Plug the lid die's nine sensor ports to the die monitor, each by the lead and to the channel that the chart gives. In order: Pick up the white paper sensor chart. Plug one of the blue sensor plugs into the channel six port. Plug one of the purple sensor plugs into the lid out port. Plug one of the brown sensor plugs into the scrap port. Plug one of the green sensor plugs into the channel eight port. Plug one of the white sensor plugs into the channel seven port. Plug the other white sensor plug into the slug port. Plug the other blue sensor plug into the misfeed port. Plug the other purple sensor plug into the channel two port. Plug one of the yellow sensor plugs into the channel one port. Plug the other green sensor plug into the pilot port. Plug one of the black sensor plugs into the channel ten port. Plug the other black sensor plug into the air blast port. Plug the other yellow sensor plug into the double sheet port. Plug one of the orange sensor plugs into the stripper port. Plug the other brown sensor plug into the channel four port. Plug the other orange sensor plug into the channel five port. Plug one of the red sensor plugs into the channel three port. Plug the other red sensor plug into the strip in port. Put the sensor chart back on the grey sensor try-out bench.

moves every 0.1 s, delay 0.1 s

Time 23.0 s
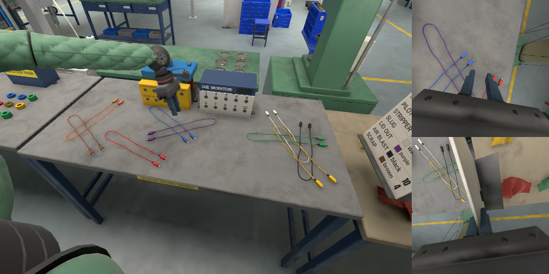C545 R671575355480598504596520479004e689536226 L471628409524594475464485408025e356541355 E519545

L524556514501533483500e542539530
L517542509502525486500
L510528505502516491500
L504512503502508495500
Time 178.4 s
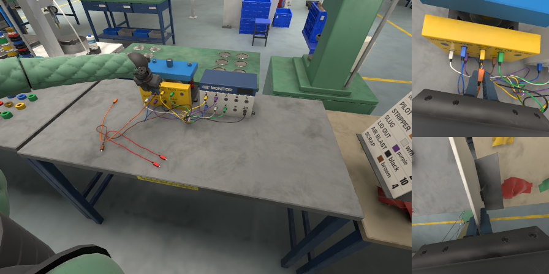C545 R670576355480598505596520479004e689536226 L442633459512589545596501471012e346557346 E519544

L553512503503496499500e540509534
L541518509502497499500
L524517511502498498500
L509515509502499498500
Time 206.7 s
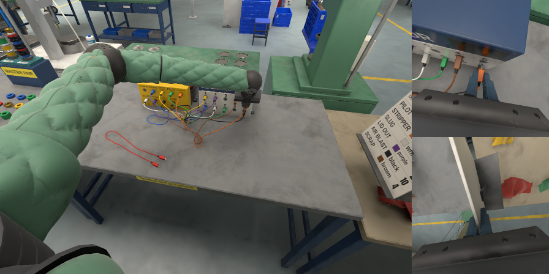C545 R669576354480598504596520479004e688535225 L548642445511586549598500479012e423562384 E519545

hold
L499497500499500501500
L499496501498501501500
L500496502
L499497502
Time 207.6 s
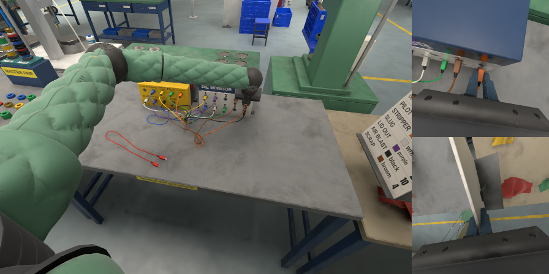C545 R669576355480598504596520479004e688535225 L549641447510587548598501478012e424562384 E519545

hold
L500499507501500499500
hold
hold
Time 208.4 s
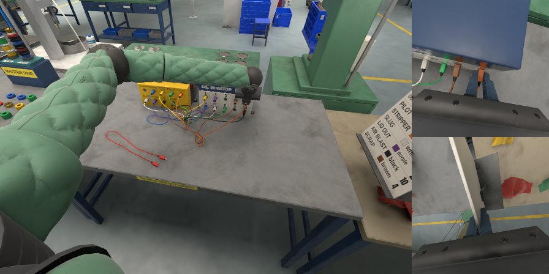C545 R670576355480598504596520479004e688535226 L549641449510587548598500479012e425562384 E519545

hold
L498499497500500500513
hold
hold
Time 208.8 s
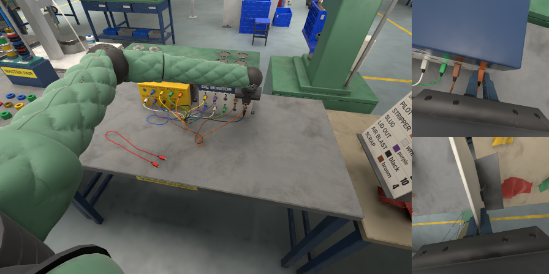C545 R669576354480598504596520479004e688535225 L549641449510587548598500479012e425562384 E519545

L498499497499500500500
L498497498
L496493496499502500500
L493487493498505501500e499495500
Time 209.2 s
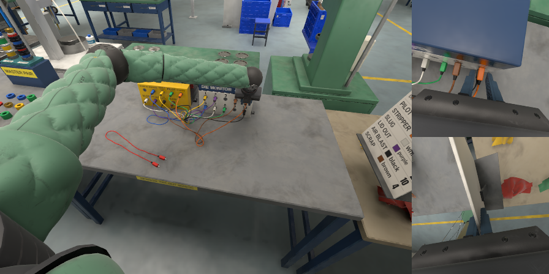C545 R669576354480598504596520479004e688535225 L549641448510587548598500478025e425562384 E519545

L482481485497511503500e487487499
L471480476495517505500
L459485470494522505500
L452493466493525505500
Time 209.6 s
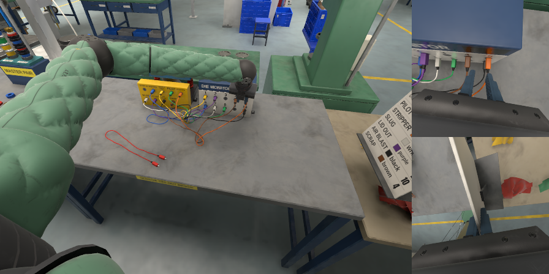C545 R669575354480598504596520479004e688535225 L540634441514590541592504461025e415556383 E519545

Re499502511 L449501465493526504500e452499486
Re499502510 L449505465494526504500e454500484
Re499502511 L449508465494527503500e453502482
L449510464495527502500e455506480
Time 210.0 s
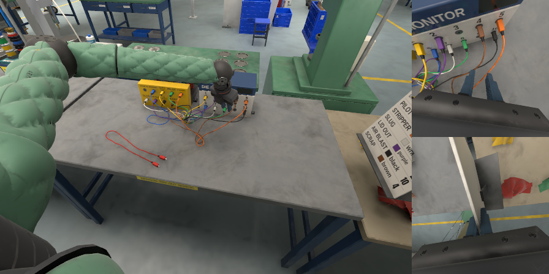C545 R670575355480598505596520479004e689536225 L521635427521594527572504430025e393554377 E519545

Re498497511 L448510464495527500500e453506477
L448510465495527499500
L448509465496527498500
L447509464497527498500
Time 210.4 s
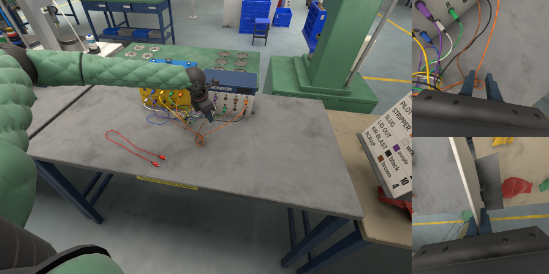C545 R670575355480598504596521479004e689535225 L501639413528595512540499408025e371555366 E519545

L449509465497526497500e460506470
L448510465497527496500e461504468
L449511465498527494500
L448512465499526493500
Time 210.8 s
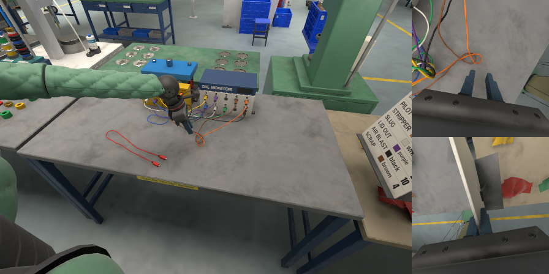C545 R670575355480598504596520479004e689536226 L480643399534594497503495400025e352557352 E519545

L449515466499526493500
L450519468499526492500
L457524473500523492500
L464527479500520492500
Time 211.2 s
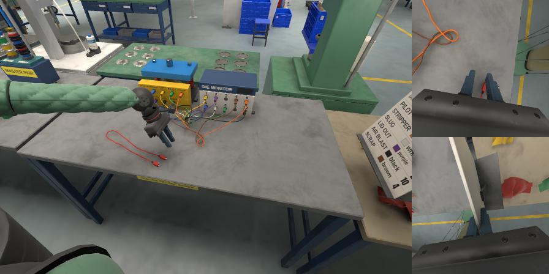C545 R670575355480598504596520479004e689535226 L461650387541590482467496406025e337560336 E519545

L476523487500514494500
L487516493500508496500
L494508496500504498500
hold
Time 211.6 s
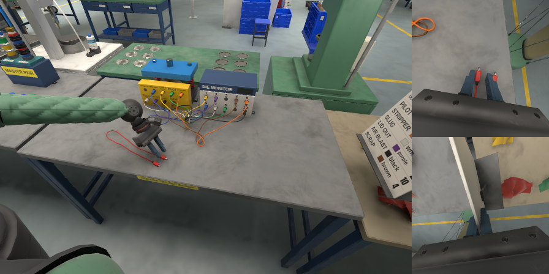C545 R671575355480598504596520479004e689535226 L452659382544586475451499413025e332563329 E519545

hold
hold
hold
hold
L501498499
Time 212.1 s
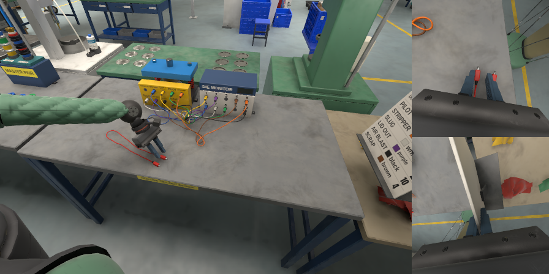C545 R670575355480598504596520479004e689535226 L452660382544586475451499413025e331563328 E519545

hold
hold
hold
L499505502501496500500e505500507
L498511504501492501500
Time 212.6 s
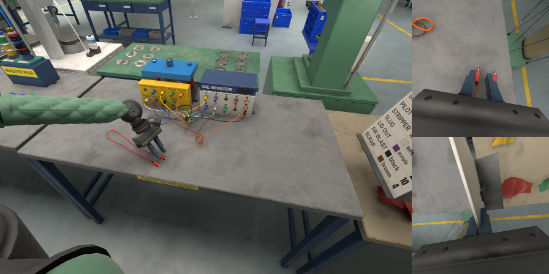C545 R670575355480598504596520479004e689536226 L452659382544586475451499413025e331563328 E519545

L498515503
L499514501
L500508500
L500502499
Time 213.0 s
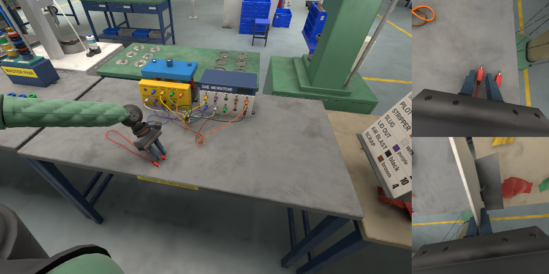C545 R671575355480598504596520479004e689536226 L452665383545587478457500410025e332564330 E519545

hold
L499499498501499500475
hold
L499499499500500500500
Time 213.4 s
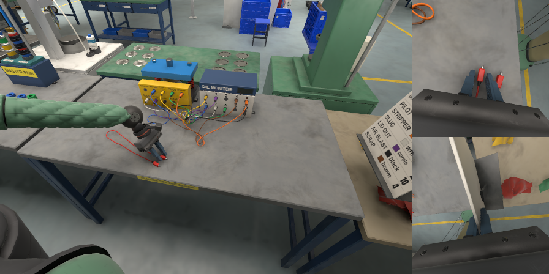C545 R670575355480598504596520479004e689536226 L452666383545587479457500410025e332564329 E519545

hold
hold
hold
hold
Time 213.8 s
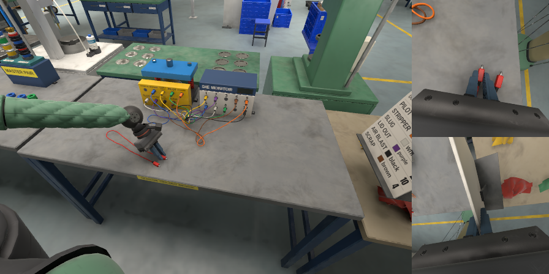C545 R670575355480598504596520479004e689536226 L452666383545587479457500410012e332564330 E519545

hold
L502491501500497501500
L507483505501494502500
L516469511501488503500
L524461517500482504500
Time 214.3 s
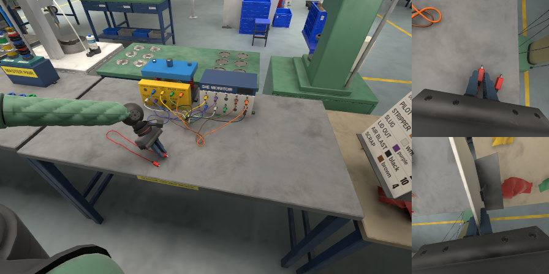C545 R670575355480598504596520479004e689536226 L454662385544588482463500407012e332563329 E519545

L533457524500476505500e516491523
L539461530501471504500e524491531
L544467535501467503500e529492536
L545473537501465502500e535494540
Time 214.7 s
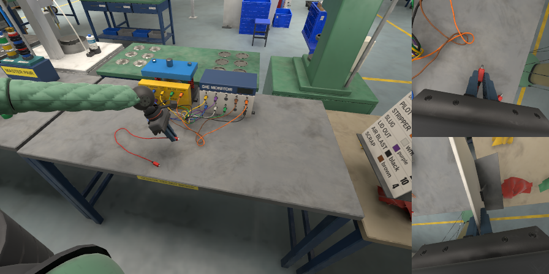C545 R671575355480598504596520479004e689535226 L468646396542591498498499400012e337559336 E519545

L545478538501466501500
L546481540501466501500
L546483541501466500500
L547485542501465500500e556500545
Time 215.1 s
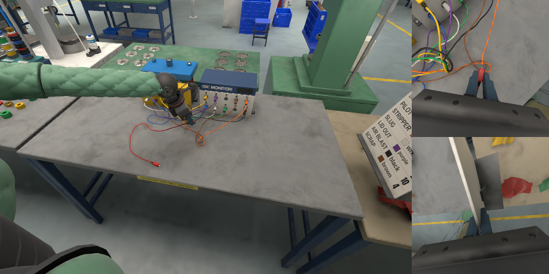C545 R670575355480598504596520479004e689535226 L487637412536591518544500410012e351557351 E519545

L546488542502465499500e559499543
L546490543503466499500e563501541
L544495543503467499500e566504538
L544500545504468498500e571507536
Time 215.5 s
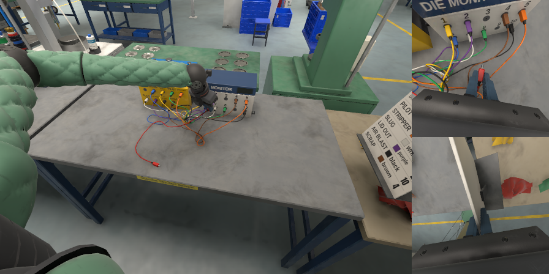C545 R670575355480598504596520479004e689536226 L506633429524591535581501441012e372556366 E519545

L538509544505472498500
L530515539505478498500
L518517529504485498500
L508514518504491498500
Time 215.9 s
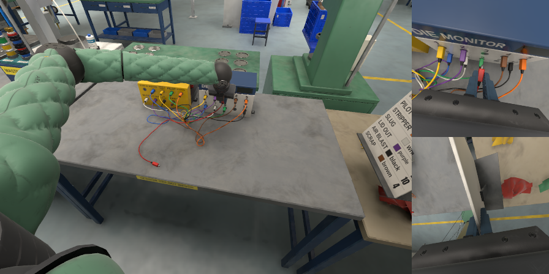C545 R670575355480598504596521479004e688535225 L521637446512588546596501474012e395559377 E519545

L500508508
L498502501
hold
hold
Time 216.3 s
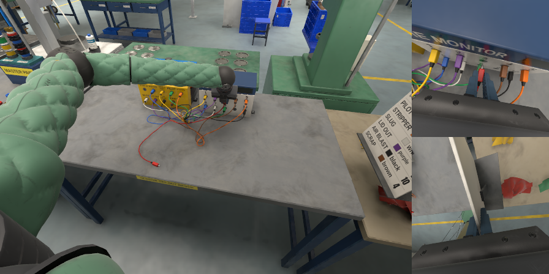C545 R670575354480598504596520479004e688535225 L523640449511586550598500479012e400562379 E519545

hold
hold
L498499500
L497499500
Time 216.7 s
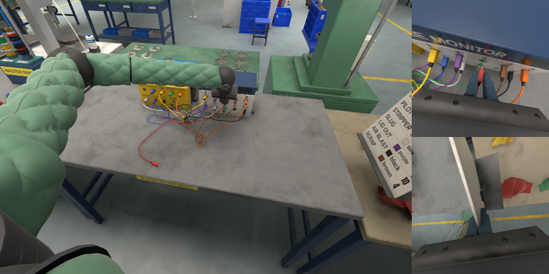C545 R670575355480598504596520479004e688535225 L523640450511586549598500479012e400563379 E519545

hold
hold
hold
L500499501
L501499504499500499500
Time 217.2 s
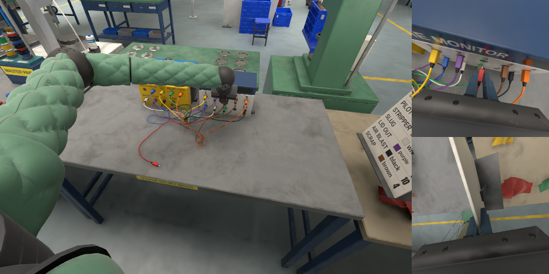C545 R670575354480598504596520479004e688535225 L523640450511586549598500479012e400563379 E519545

L501499507
L501498509
L501498509e517501505
L501499510
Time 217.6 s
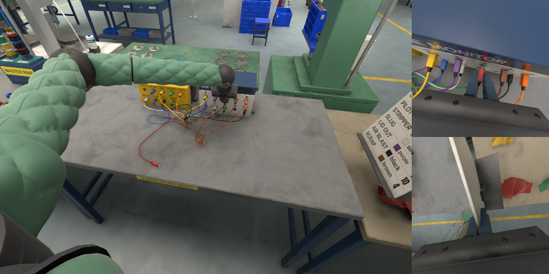C545 R670575355480598504596520479004e688535225 L523641452511587548598499479012e402563379 E519545

L500499509501500500500
L500499507
hold
hold
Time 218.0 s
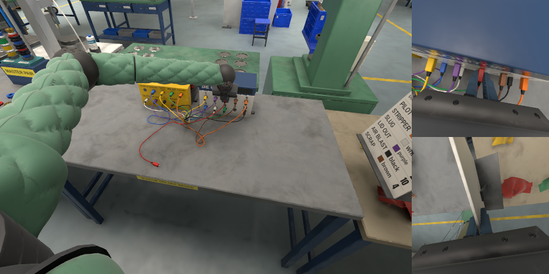C545 R670575355480598504596520479004e688535226 L524641455511587548598500479012e404563380 E519545

L499499500
L498499497
hold
hold
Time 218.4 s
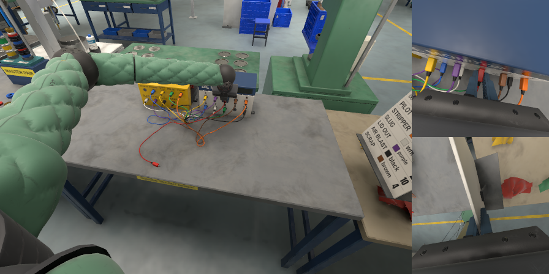C545 R670576355480598504596520479004e688535226 L524641454511587549598500479012e403563380 E519545

hold
L498499497500500500513
hold
hold
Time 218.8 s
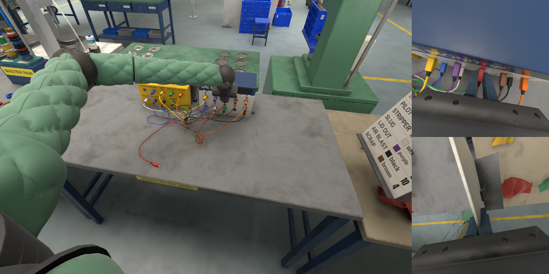C545 R670575354480598504596520479004e688535225 L524641454511586549598500479012e403563379 E519545

hold
L498497498
L496492495499502501500
L492486490498506502500
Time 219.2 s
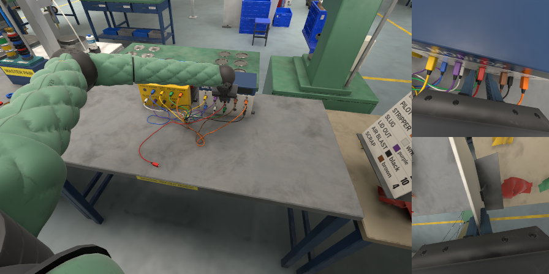C545 R670575354480598504596520479004e688535225 L523641454511587549598500479025e402563379 E519545

L483480480496513503500
L472479470494519505500e472485491
L462487461493524506500e465487487
L457496456493528506500e458493482
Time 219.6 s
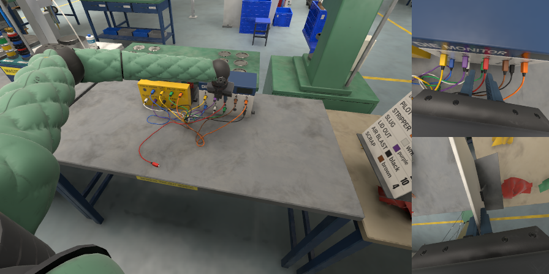C545 R670575354480598504596520479004e688535225 L517635446514589543593503463025e393558376 E519545

Re499501511 L453505453493531505500e455499479
L455508455493530504500e459501478
L455510455493530503500e460504476
L455511454494531502500e459506473
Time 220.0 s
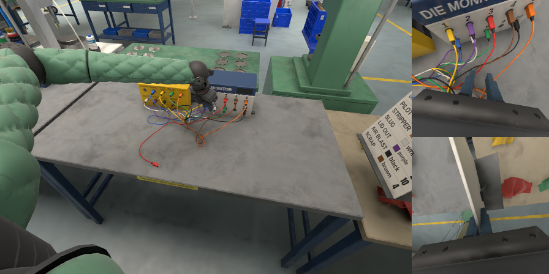C545 R670575355480598504596520479004e689536226 L500635429521594527570505429025e373555367 E519545

L454512453495531500500e460504471
L455511454495530499500
L454511454496530497500
L455511454496531496500
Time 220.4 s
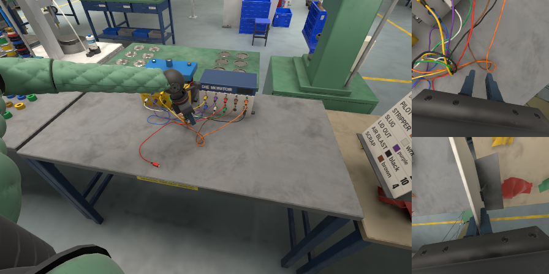C545 R670575355480598504596520479004e689536225 L482640410528595510534500406025e354557353 E519545

L453513453497531495500
L454513454498531494500
L455516454498530492500e470502464
L457519456498529491500
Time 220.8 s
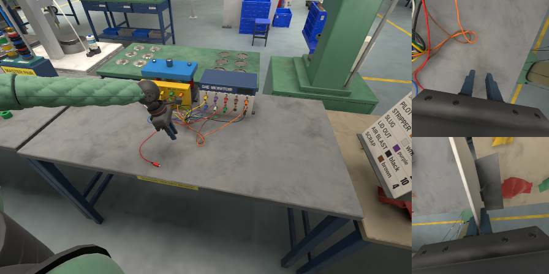C545 R670575355480598504596520479004e689536226 L464645392535593493491496400025e338559337 E519545

L462524461499526491500
L467528467500523491500
L479524478500516493500
L486519486500511496500
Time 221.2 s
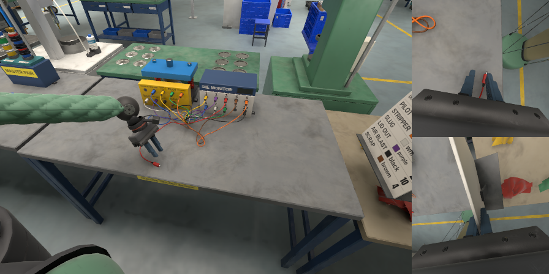C545 R671575355480598504596520479004e689536227 L449655377541588478455498411025e328560323 E519545

L495509494500505498500
L498502498
hold
hold
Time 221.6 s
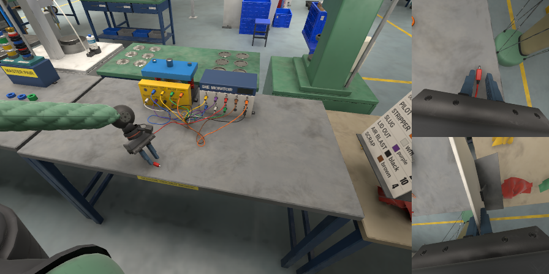C545 R671576355480598504596520479004e689536226 L446660373543586473447500415025e327561321 E519545

hold
hold
L500499499
L501499499
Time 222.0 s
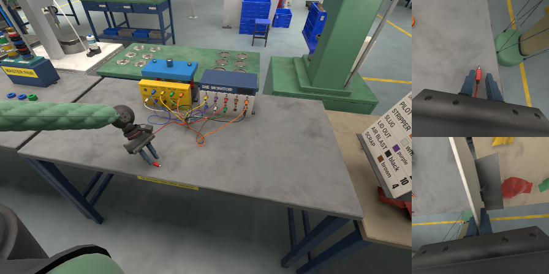C545 R671575355480598504596520479004e689536226 L446660374543587473447500415025e327561321 E519545

hold
L500498499
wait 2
L499505499500495500500
L499511500500491500500
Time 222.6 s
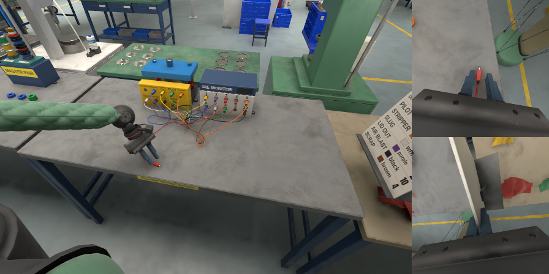C545 R671575355480598504596520479004e689536226 L446660373543587473447500415025e327561322 E519545

L498514500500492500500
L499512500
L499507499
L500502499
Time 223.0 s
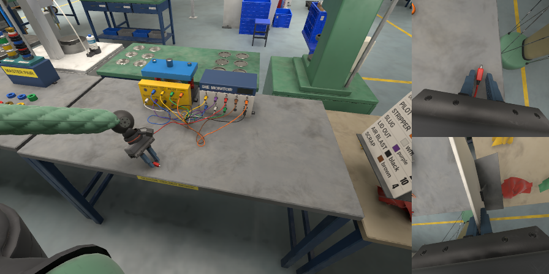C545 R671575355480598504596520479004e689536227 L446665374545587477455500411025e327562321 E519545

hold
L500499499500500500475
L499499499
hold
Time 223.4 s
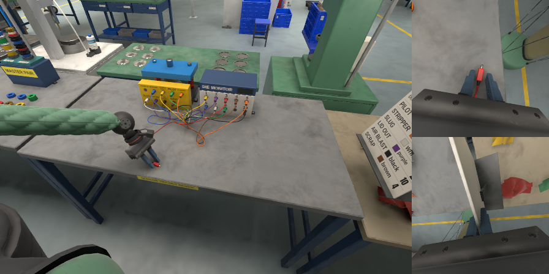C545 R671575355480598504596520479004e689536226 L446666374545587477455500411019e327562321 E519545

hold
hold
hold
L498493503500497501500
L497485507500493502500
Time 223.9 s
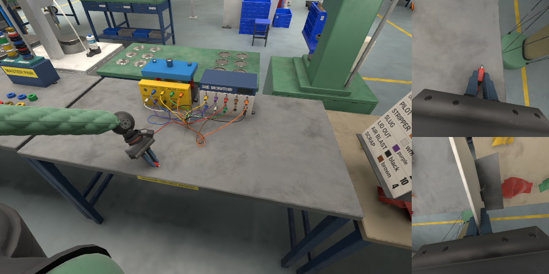C545 R671575355480598504596520479004e689536226 L446666374545587477455500411012e327562322 E519545

L494474516500487503500
L491467525501481504500
L487464537501476505500
L485468545501473505500
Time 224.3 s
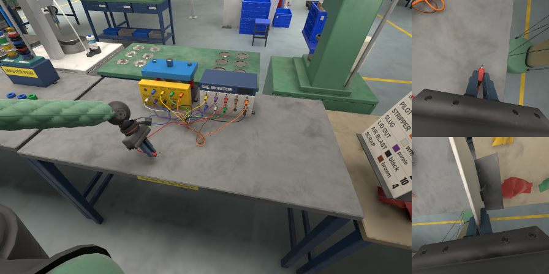C545 R671575355480598504596520479004e689536226 L443655382544589487475498403012e325560318 E519545

L482473552500471504500
L481479554501471502500e505494511
L481483555501472502500e508495514
L481483557502471501500
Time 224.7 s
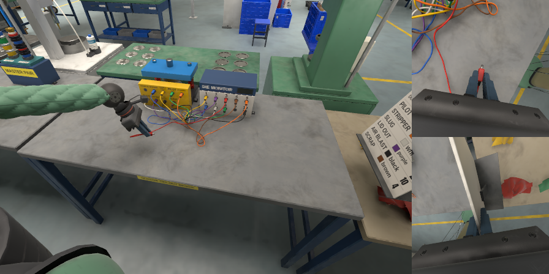C545 R671575355480598504596520479004e689536227 L436645403541591505515498401012e324558318 E519545

L481485556501472501500
L481485555502472501500
L482485556502472501500
L482485555502472500500
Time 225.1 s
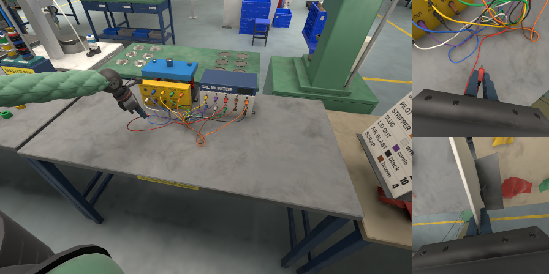C545 R671575355480598504596520479004e689536226 L429640427535591521553500415012e327557322 E519545

L482486557502472500500
L480488557503471500500e521499530
L481492557504471499500e523498531
L482496556504472498500e525500532
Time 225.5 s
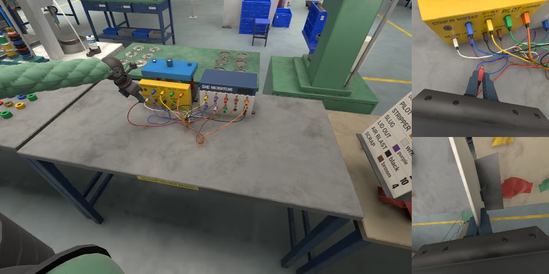C545 R671575355480598504596520479004e689536226 L421635450524591535582501442012e333556330 E519545

L485506551504474498500e527503533
L488514542505478498500
L493516530504484499500
L497513517503491499500
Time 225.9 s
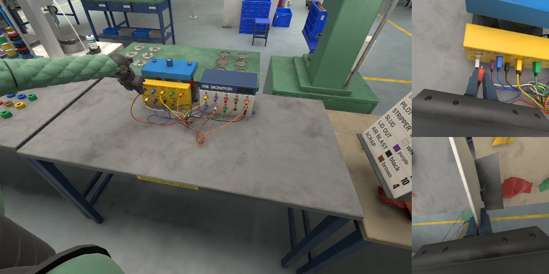C545 R670575355480598504596520479004e689536226 L415638471513588547596500473012e340556340 E519545

L500507506502496500500
hold
L500499498500500500500
hold
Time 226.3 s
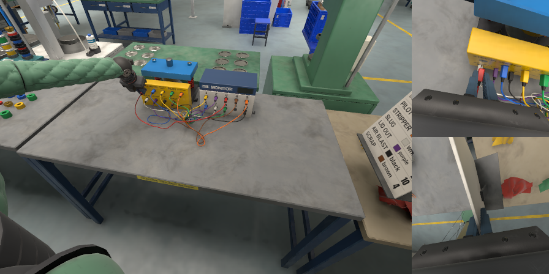C545 R670575355480598504596520479004e689536225 L415641474510587549598500479012e343558343 E519545

hold
hold
hold
hold
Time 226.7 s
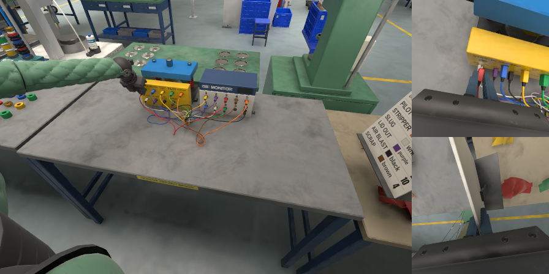C545 R670575355480598504596520479004e689536226 L415641474511587549598500479012e343558343 E519545

hold
hold
hold
L500498502
L500498505
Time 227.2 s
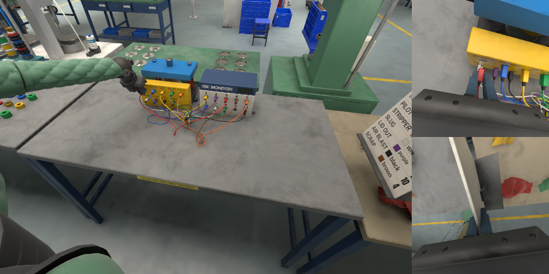C545 R670575355480598504596520479004e689536226 L415641474511587549598500479012e343558343 E519545

L501498508
L502499508
L502498509
L502499510500500500500
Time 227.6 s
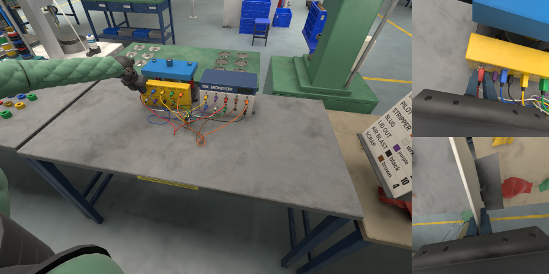C545 R670575355480598504596520479004e689536226 L416641477511587548598500479012e345558345 E519545

L501499509
hold
hold
hold
